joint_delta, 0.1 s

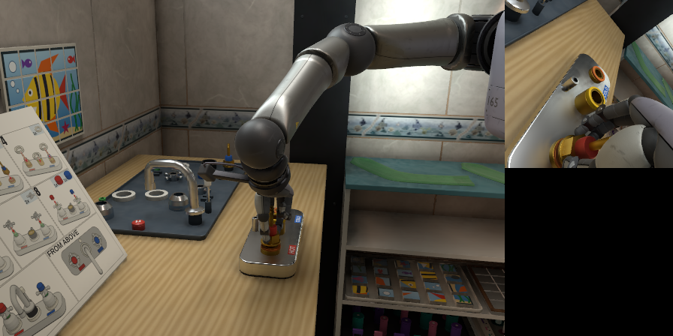R joints 91 -3 57 55 105 100 -9, 503 -12 61, 1 2 -100, -46 -89 -2, 21, tips 13 23 104, 21 56 105, 5 57 105, -9 36 47. Torso joints 825. Base. Camera 622 707 396, -12 -95 -29, -99 12 1

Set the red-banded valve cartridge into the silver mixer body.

R453484533352591547649486t500505499i499498500m500498500r500500500 B500500500
